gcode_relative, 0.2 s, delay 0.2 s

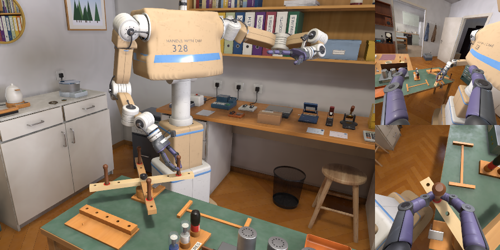R 308 -193 124, 51 39 -77, 61 -79 1, 8, tips 0 -12 145, 0 12 146. L 374 294 556, 2 -100 -7, -97 -3 22, 126, tips 0 75 146, 0 -74 147. Base. Camera 1204 -711 666, -80 50 -33, 53 85 1

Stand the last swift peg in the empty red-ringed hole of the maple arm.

T1 G91 G1 X0.0 Y0.0 Z-0.3 A0.0 B0.0 C0.0 S0.0
T1 M100 (thumb) 0.0 -7.7 4.0
T1 M100 (index) 0.0 11.3 7.1
